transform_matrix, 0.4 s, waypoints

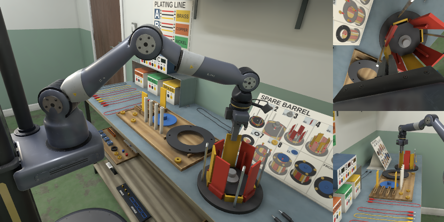R 544 -400 178, 1 0 -100, -70 -71 0, 5. Base. Camera -72 -756 605, 56 70 -45, 79 -61 4
matrix: 0.710 -0.704 0.006 0.544 -0.704 -0.710 0.000 -0.400 0.004 -0.004 -1.000 0.178; gripper: 0.005
base: 0.000 0.000 0.000

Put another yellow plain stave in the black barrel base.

matrix: 0.710 -0.704 0.007 0.544 -0.704 -0.710 0.000 -0.399 0.005 -0.004 -1.000 0.168; gripper: 0.000
